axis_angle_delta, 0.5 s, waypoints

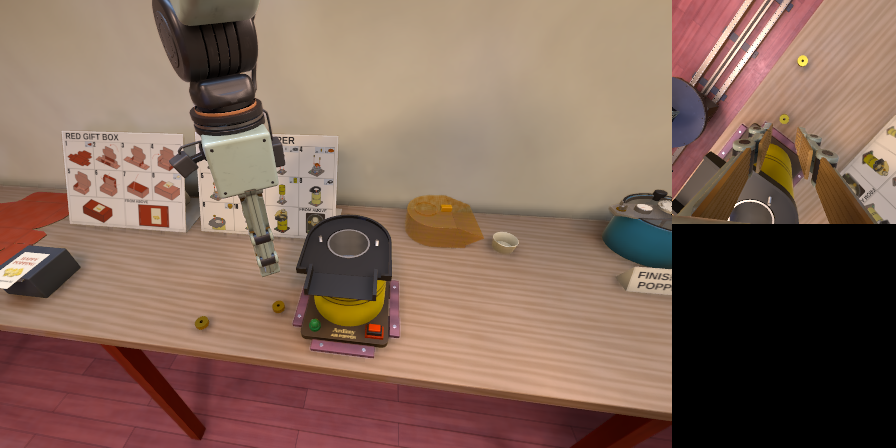R 573 545 167, 0 -1 -100, 86 51 -1, 41. Base. Camera 202 349 545, 77 13 -62, 14 -99 -3

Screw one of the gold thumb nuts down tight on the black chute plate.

position: 0.0 -0.1 -10.0; rotation: 0.72 -0.18 -0.67 0.9
